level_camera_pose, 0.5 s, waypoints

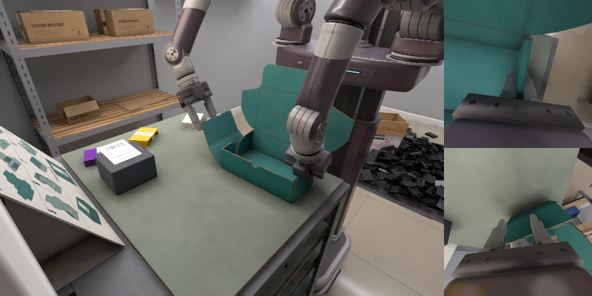R -45 337 715, 41 84 -35, 81 -15 57, 50. L 234 415 531, 28 90 33, 75 0 -66, 13. Base. Camera 449, 0 51 86, 100 -1 0
R489584429541584465581485557050 L559604383528590533575500434013 B500500500

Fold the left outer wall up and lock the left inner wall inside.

R495580423543583463587452493050 L559604383529590533575500434004
